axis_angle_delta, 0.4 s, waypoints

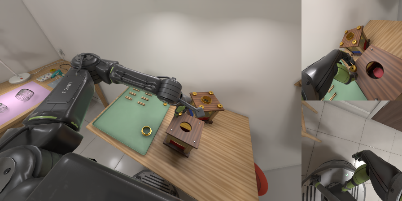R -63 -311 445, 37 52 -77, -37 -67 -64, 96, tips 15 -12 123, 21 106 124, 4 106 125, -13 107 122, -28 104 102. L 412 -17 1017, -1 -1 -100, -88 47 1, 30, tips 15 -24 124, 24 -69 125, 6 -69 125, -10 -40 66, -22 -39 60. Base. Head 19 48. Camera 95 26 1424, 63 22 -74, 32 -95 0

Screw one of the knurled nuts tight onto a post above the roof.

right position: 0.0 -0.1 0.0; index: 0.0 0.0 0.0; ring: 0.0 0.0 0.0
left position: 0.1 -0.2 0.0; rotation: 0.03 0.00 1.00 26.1; gripper: 3.0; thumb: 0.0 0.0 0.0; index: 0.0 0.1 0.0; middle: 0.0 0.0 0.0; ring: 0.0 0.0 0.0; little: 0.0 0.0 0.0
base: 0.0 0.0 0.0
